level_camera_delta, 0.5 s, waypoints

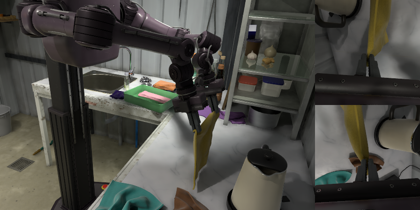R 158 425 739, 32 92 -21, 77 -39 -51, 4. L 257 425 898, 33 92 -21, -77 39 50, 5. Camera 676, 2 42 91, 100 -5 0

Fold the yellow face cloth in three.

R509484492497482496496 L487484511498482497502
